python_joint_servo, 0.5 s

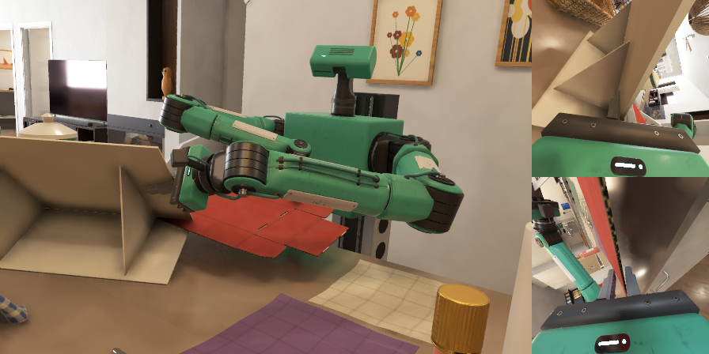R joints 103 9 -100 138 -154 78 18, 403 133 1011, 66 62 -43, -39 -20 -90, 18. L joints 85 36 -74 69 137 -49 -3, 785 98 1090, 27 -91 -30, -49 -40 78, 3. Torso joints 551. Base. Camera 1220 814 1286, -70 -68 -20, -70 71 6
right.servo_j([1.795, 0.161, -1.753, 2.400, -2.692, 1.368, 0.308])
right.gripper.move(0.018)
left.servo_j([1.489, 0.621, -1.294, 1.213, 2.392, -0.858, -0.061])
left.gripper.move(0.003)
torso.move(0.551)
base.move(0.000, 0.000, 0.000)

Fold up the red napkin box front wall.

right.servo_j([1.813, 0.139, -1.769, 2.380, -2.645, 1.488, 0.316])
left.servo_j([1.488, 0.620, -1.292, 1.210, 2.397, -0.862, -0.057])
left.gripper.move(0.000)
